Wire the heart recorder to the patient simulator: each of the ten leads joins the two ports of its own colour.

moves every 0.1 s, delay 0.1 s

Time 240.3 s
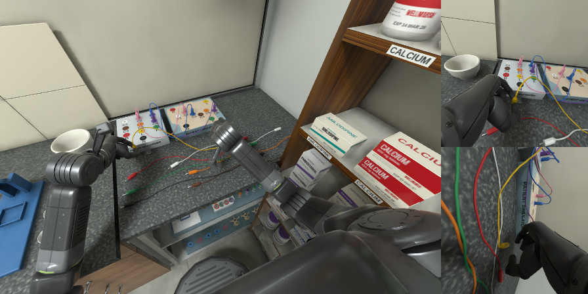C549 R510624378551568552425506566015t516525606i517567607m506543573r490541565l479539559e561620297 L429609345548574547570500429002t516466606i518442608m506455564r490457556l478458551e414620241

R500499499i500501500
hold
hold
Re490506492
Re479512484
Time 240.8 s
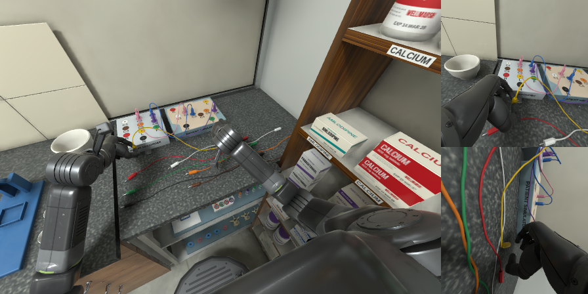C549 R510625378551567554424505565015t517526606i517568607m506544574r490540566l479539560e562620296 L429609345548574547570500429002t516466606i518442608m506455564r490457556l478458551e414620241

R499499499e473514479
Re471512479
Re472509480
hold
Re492503494
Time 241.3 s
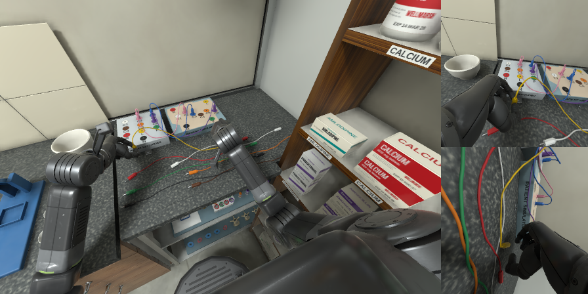C549 R510625378551567554424505565015t517526606i517568607m506544574r490540566l479539560e550626287 L429609345548574547570500429002t516466606i518442608m506455564r490457556l478458551e414620241

hold
hold
hold
R500505499e505500500
R500511499t500502500i500497500e510500500
R501513499t500505500i500495500e512500500
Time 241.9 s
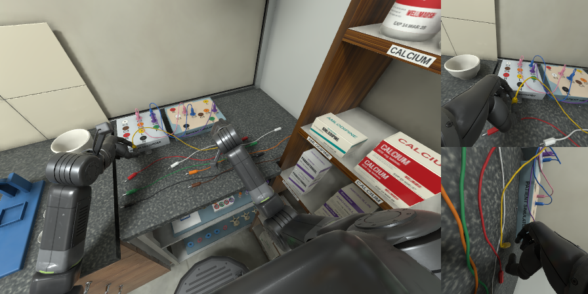C549 R510626378551567554425505565015t517526606i517568607m506544574r490540566l479539560e548626286 L429609345548574547570500429002t516466606i518442608m506455564r490457556l478458551e414620241

R501509500e510499501
R501505499i501495500e506500501
R500501499t500502500
Ri500497500
Rt500499499i500499499
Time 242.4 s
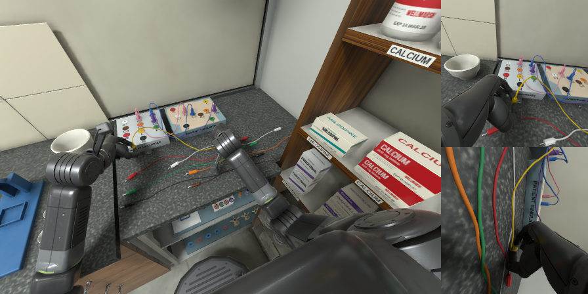C549 R510630378551567554425505565007t517531606i518562608m506544574r490540566l479539560e552626286 L429609345548574547570500429002t516466606i518442608m506455564r490457556l478458551e414620241

Rt501503498i501495498m500500498r500501498l500500498
Rt501506497i502492496m500500497r500500497l501500497
R500499500500502500500t501507498m500500497e501498503
R500499501500503500500i500495499m500500497r500500497l501501497e501497505
R499499502501505500500m500500497r500500497e499497507
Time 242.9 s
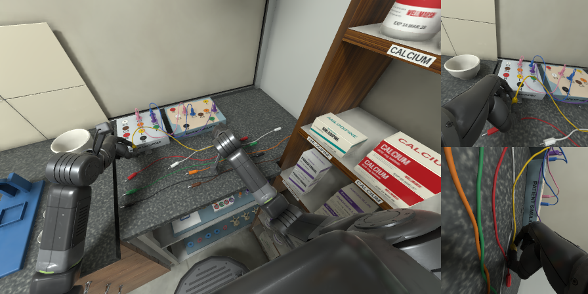C549 R510630378552567553425505566002t518533605i519557606m506544571r491540563l479539557e552626286 L429609345548574547570500429002t516466606i518442608m506455564r490457556l478458551e414620241

R498500503501507501500t500504499i500496499m500500497l500500498e497497507
R498500503501510501500t500502499i501497499m500500497r500500497l500500498e496495510
R498500504501511501500t500501499i500498499m500500497l500500498e496493513
R498500505501511501500m500500497r499501498e496492515
R498500505501511501500t501500500i500499499m500500499r499502499l500501499e496492516
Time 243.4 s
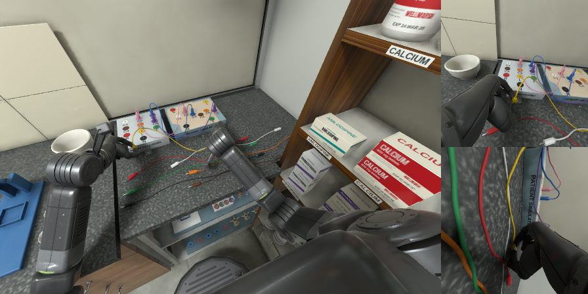C549 R509630380558567547435503576002t517534606i519557608m506544567r491540559l479540554e551624291 L429609345548574547570500429002t516466606i518442608m506455564r490457556l478458551e414620241

R498500504501510500500t500499500m500500501r499501501l500501501e496493514
R499499503501508500500m500500503r500501502l500500502e496494511
R499499502500505501500m500500504r500500503
R500499502500504501500i500500501r500500503l500499502e500495507
R500499501t501499500m500500503
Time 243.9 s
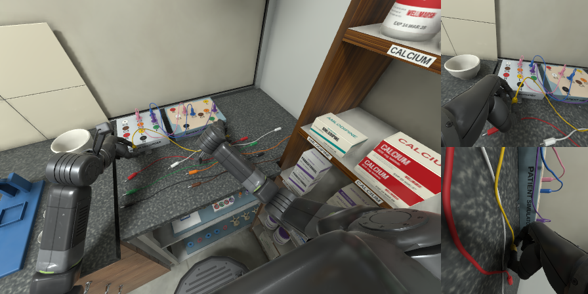C549 R509630381564567538447502585002t517533606i519558607m506544568r490541560l478540555e549620297 L429609345548574547570500429002t516466606i518442608m506455564r490457556l478458551e414620241

Rl501500502
Rt500500501m500500502r500499501
Rr500499501
hold
Rm500500501r500500501
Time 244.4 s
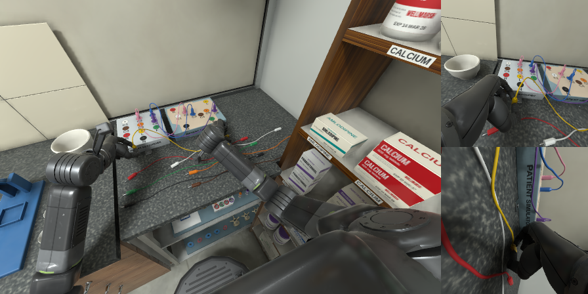C549 R509630381564567537449502586003t517533606i518558608m506544571r490540563l479540557e549619298 L429609345548574547570500429002t516466606i518442608m506455564r490457556l478458551e414620241

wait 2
Rt500499500i500501500m500500499r500500499
Rt500498500i500502500
Rt500497501i500503500
Rt500497500
hold
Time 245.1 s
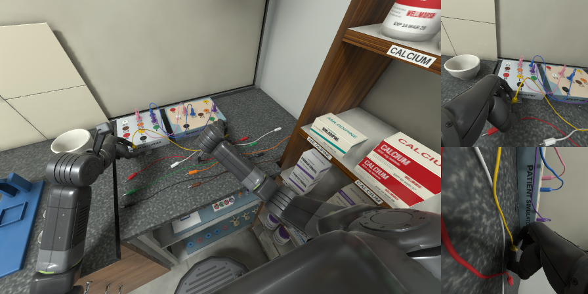C549 R509630381564567537449502586006t517531607i518560608m506544571r490540563l479540557e549620298 L429609345548574547570500429002t516466606i518442608m506455564r490457556l478458551e414620241

Rt500500499i499503500m500500501r500500501l500500501
Rt500502500m500500502r500500502
R500499499501499500500m500500503
R500500498503497501500i500500499r500500502l500499501
R501501498504495502500
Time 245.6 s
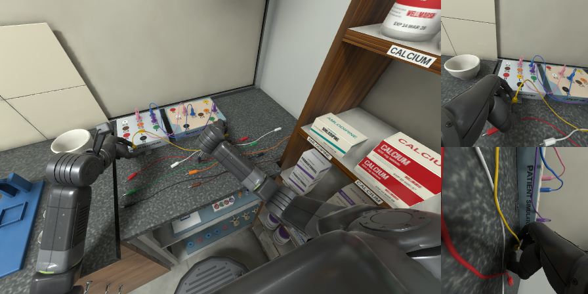C549 R509630381564567538448501585008t517531607i518564608m507543573r490540565l479540558e550620298 L429609345548574547570500429002t516466606i518442608m506455564r490457556l478458551e414620241

R501500499504495503500
R501500499504495503500
R500501499503496502500
R500501499t501499500
hold
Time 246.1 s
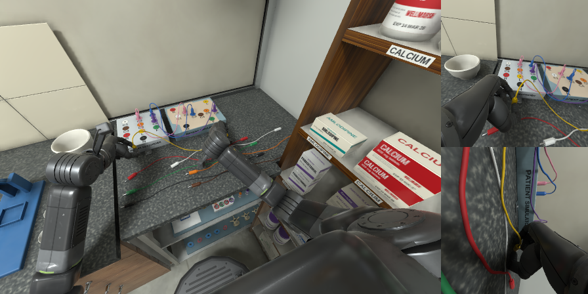C549 R508631382558567547442493581007t516531606i518563607m507543574r490540566l479539559e555621296 L429609345548574547570500429002t516466606i518442608m506455564r490457556l478458551e414620241

hold
Rt501504500i500495500
hold
hold
Ri500497500
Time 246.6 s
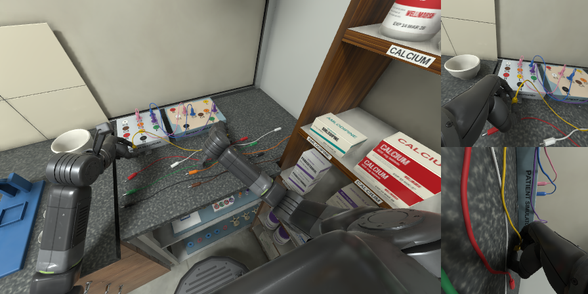C549 R508631382558567547441493581003t516533606i518560608m507543574r490540566l479539559e555621296 L429609345548574547570500429002t516466606i518442608m506455564r490457556l478458551e414620241

Rt501498500i500499500
Rt502501499i501496498m500500499r500500499
Rt502505497i502493496m500500497r500500497l501500497
Rt502508496i502492495
Rt501507497m500500497r500500497
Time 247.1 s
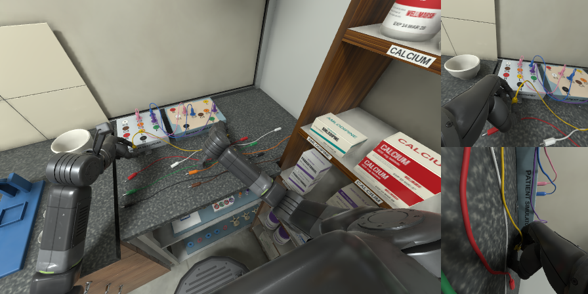C549 R508631382558567547441493581001t517535605i519557607m507544572r490540564l479539558e555621295 L429609345548574547570500429002t516466606i518442608m506455564r490457556l478458551e414620241

Rt501507498i501492497m500500497r500500497l501501497
Rm500500497
Rm500500497r500500497
Rt501507498i501492497m500500497r500500497l500500498
Rm500500497l500500498
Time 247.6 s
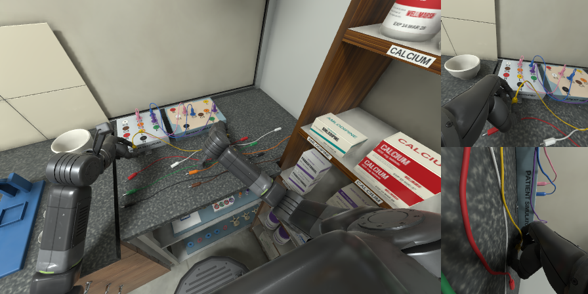C549 R508631382558567547441493581000t518536605i519556607m507544567r490540560l479540554e555621295 L429609345548574547570500429002t516466606i518442608m506455564r490457556l478458551e414620241

hold
R501500499500500500500t500504498i500496498
R502499499t500500499i500500499m500500502r500500501l500500501
R502498499t500499500i500501500m500500502
R501498500t500498500i500502500
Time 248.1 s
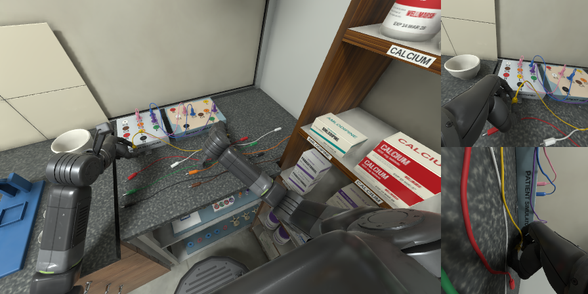C549 R508631381557567547441493581000t517536605i519557607m507544566r491540559l479540553e555621295 L429609345548574547570500429002t516466606i518442608m506455564r490457556l478458551e414620241

Rt500497500i500502500
Rt500496501i500502500
Rt500494502i499507500m500500503r500500502l500500502
Rt500496501m500500505l500500503
Rt500497500m500500505l500500503
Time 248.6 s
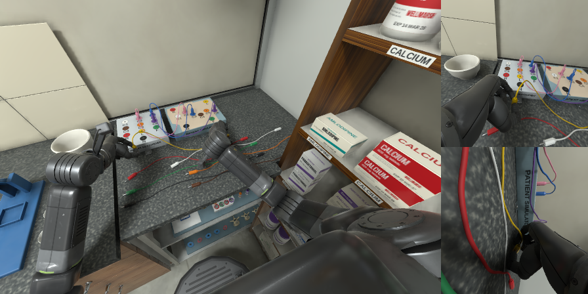C549 R508630381558567547441493581008t517530606i519562607m507543568r491540560l479540554e555621295 L429609345548574547570500429002t516466606i518442608m506455564r490457556l478458551e414620241

Ri499502500m500500504r500500502l500500503
hold
Rm500500502r500500502l500500502
Rr500500502
hold
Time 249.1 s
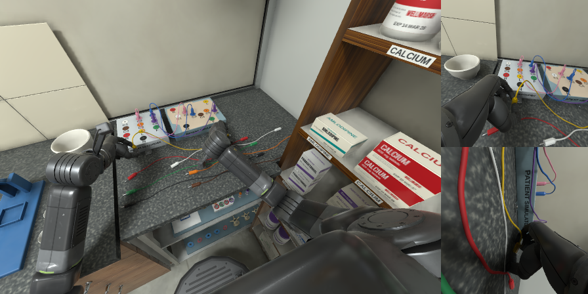C549 R508630381558567547441493581011t517528606i517566607m507543574r491540563l478540558e555621295 L429609345548574547570500429002t516466606i518442608m506455564r490457556l478458551e414620241

R500499500t500496500i500504500r500500502l500499501
R499499501
R499499502
R499499501l501500500
R499498501
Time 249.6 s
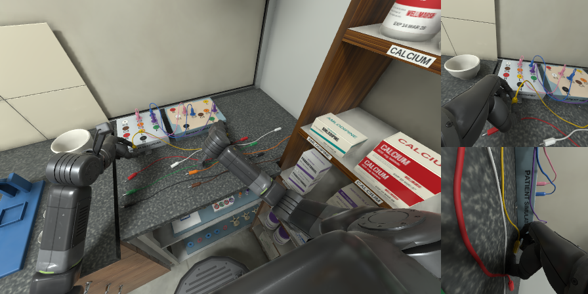C549 R508630382558567547441493581017t517524606i517570608m507543574r491540565l478539559e555621296 L429609345548574547570500429002t516466606i518442608m506455564r490457556l478458551e414620241

hold
hold
hold
hold
hold
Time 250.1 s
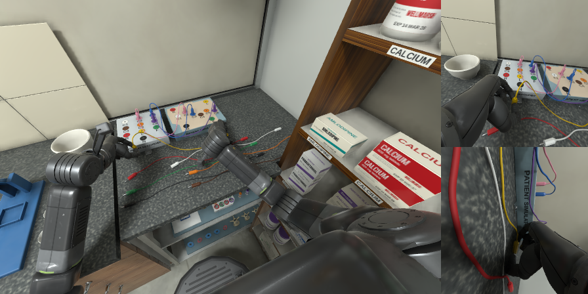C549 R508630383558567547441493581017t517524606i517570608m507543574r491540565l479539559e554621296 L429609345548574547570500429002t516466606i518442608m506455564r490457556l478458551e414620241

hold
hold
hold
R501499500500501500500t500505500i500495500
R501499501
R501499502i500495500
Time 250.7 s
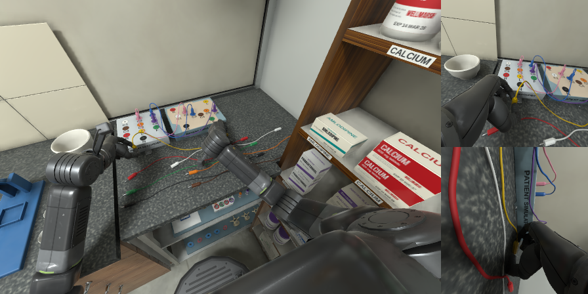C549 R508630383558567547442493581016t517525606i517569608m507543574r491540565l479539559e554621296 L429609345548574547570500429002t516466606i518442608m506455564r490457556l478458551e414620241

R501499503i500495500
R502499503i500495500
R502499503t500501500i500495500
Rt500503500i500495500
Rt500504500i500495500
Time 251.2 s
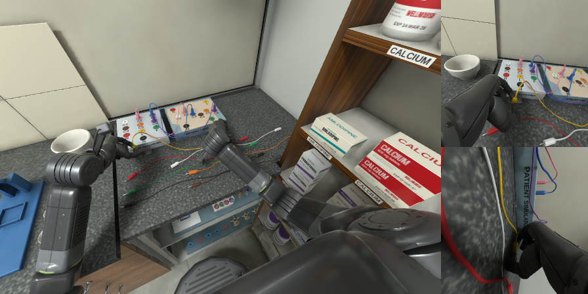C549 R508630384558567547442493581007t517530606i518561608m507543574r491540565l479539559e554620297 L429609345548574547570500429002t516466606i518442608m506455564r490457556l478458551e414620241

R500500499i501495500
R500501499t500499500i500499500
Rt501503498i501497498m500500499
Rt501506497i501494496m500500497r499500497l500500497
Rt502509496i502492495
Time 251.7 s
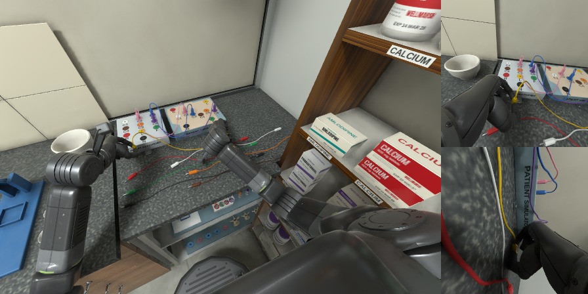C549 R508630385558567547442493581004t517531606i519557608m507543574r491540565l479539559e554620297 L429609345548574547570500429002t516466606i518442608m506455564r490457556l478458551e414620241

Rm500500497r500500497
Rm500500497r500500497l501501498
R500498499m500500497l501501498
R500490498500501501500m500500497r500500497l501501498 L500496499
R500478498500501502500m500500497r500501497l500500498 L501492499
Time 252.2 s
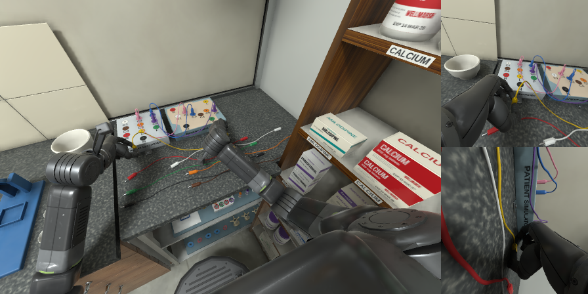C549 R508630384558567547442493581002t517534606i520557608m507544569r490540561l479540555e554620297 L429609345548574547570500429002t516466606i518442608m506455564r490457556l478458551e414620241

R498462498498503506500 L501487498
R495451499495506510500m500500497r500501498l500500498e482487519 L501483499499500499500
R491451501493508514500e481479528 L499479501497502498500
R489457504493508515500e482476529 L497477504495504498500
R488463507493508516500m500501498r499501499l500501499e486475528 L495477508494505498500
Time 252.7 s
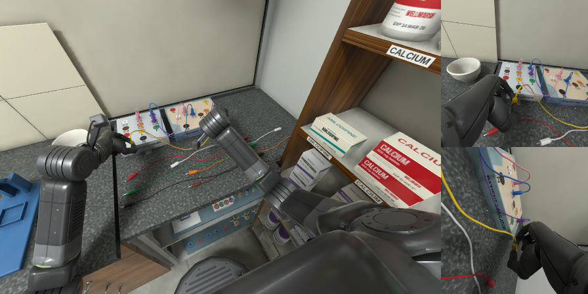C549 R506613384551577538449491586002t518534606i520557608m507544565r490541558l479540553e548615305 L429602345549574545569498428002t516466606i518442608m506455564r490457556l478458551e413618245

R488467509493507516500e491473527 L495478512495505497500
R491471511494506517500e495474523 L495480516497504498500
R492475513494505517500r500501499l500501499e493479517 L495483518499503499500
R492478515495505518500e494482514 L495487520
R492481516495504518500e497483513 L495490522503500501500
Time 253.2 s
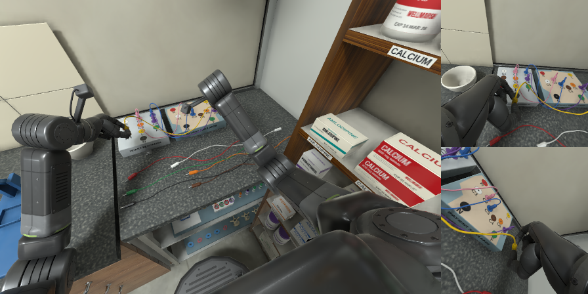C549 R500598388530592523463489592002t518534606i520557608m507545563r490542557l478541552e543603317 L427593351555576536564490423002t516466606i518442608m506455564r490457556l478458551e410608257

R494483518495503519500e497485511 L495493523505499502500
R495485519495502519500e495487508 L495497523506498502500t500496497i501504498
R495487519495501518500e498487508 L495500523506498502500
R494489520495501518500e502485510 L496503523506498502500e498494504
R495492521494501518500e501487509 L495507522505498502500m500500499e493493503
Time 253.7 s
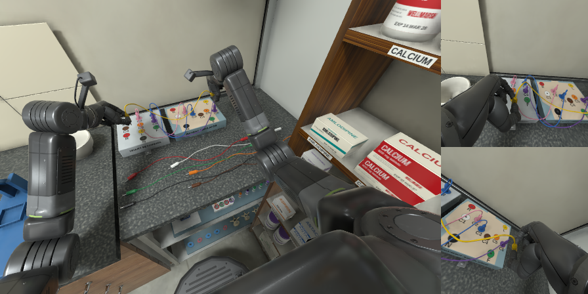C549 R495590398500599513472487595002t518534606i520557608m507545563r490542556l478542551e541595322 L424590363553574542565497424002t516466606i519442608m506455564r490457556l478458551e411604263

R495493522494501519500 L494508520504497501500e496494504
R495495522494502518500 L495512519502497500500t501496497i501505497e502497505
R494497522494502518500e498487506 L496514517501497500500t501497498i501505498e501496505
R495501523494503518500e503486507 L496518515500497500500i501504498e497494503
R497503524494504518500e502486507 L496519512499497500500e498496502
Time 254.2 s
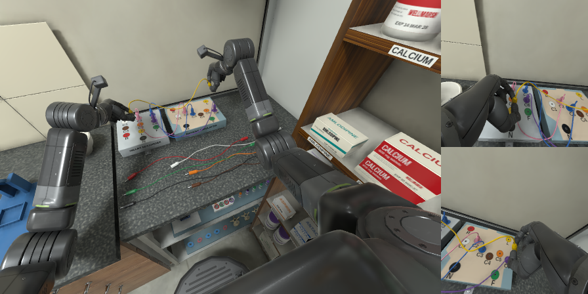C549 R490587409469595502477491597002t518534606i520557608m507545563r490542556l478542551e540588326 L421596375550573547568502426002t516466606i519442608m506455563r490457556l478458551e410601264

R496506524494504517500 L497522509499498499500i500504498
R496511523494505517500 L498521506499498499500
R496516521494506517500 L499519503
R497520519494506515500 L500515500
R497520515496504511500 L499511499
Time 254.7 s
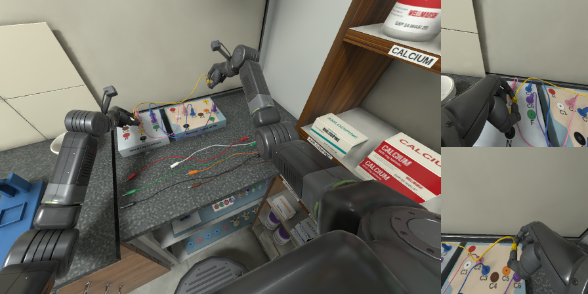C549 R487592421441581495487497599002t518534606i520557608m507545563r490542556l478542551e539582328 L420607379549573548570500429002t516466606i518442608m506455563r490457556l478458551e410601265

R497518509498503507500 L499507499
R498511503
hold
hold
hold
